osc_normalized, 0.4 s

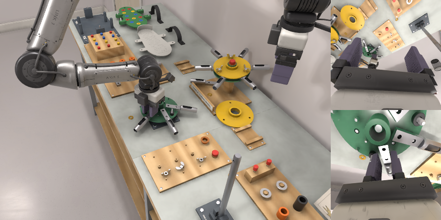R 212 -214 64, 1 -2 -100, 99 12 1, 23. L 579 -120 375, 0 0 -100, 36 -93 0, 94. Base. Camera 755 -727 756, -49 54 -68, 74 68 0

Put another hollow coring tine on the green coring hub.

[-0.016, 0.076, 0.086, -0.002, -0.040, -0.084, 0.39, 0.000, 0.000, 0.000, 0.000, 0.000, 0.000, -1.00, 0.000, 0.000, 0.000]
